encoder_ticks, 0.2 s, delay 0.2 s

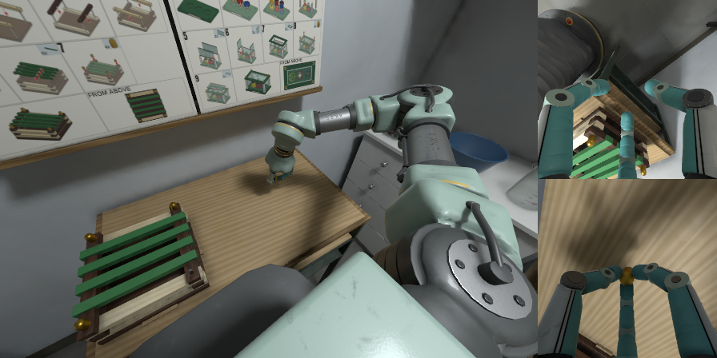R joints 98 64 -111 117 -130 82 39, 478 -340 224, 26 -2 -97, -96 9 -26, 13, tips 0 -15 145, 13 7 146, -12 6 146. L joints 118 88 -111 134 133 -115 -23, 300 402 297, 0 0 -100, 29 96 0, 49, tips 0 33 147, 28 -17 146, -28 -16 147. Torso joints 428. Base. Head -34 46. Camera 91 -45 715, 57 -40 -72, -57 -82 0
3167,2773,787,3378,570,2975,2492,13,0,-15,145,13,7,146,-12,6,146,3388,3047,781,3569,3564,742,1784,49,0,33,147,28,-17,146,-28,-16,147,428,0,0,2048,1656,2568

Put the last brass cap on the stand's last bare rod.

3164,2645,828,3540,502,3096,2723,0,0,-4,140,-4,-3,136,5,-4,136,3388,3047,781,3569,3564,742,1784,49,0,33,147,28,-17,147,-28,-17,147,428,0,0,2048,1657,2568
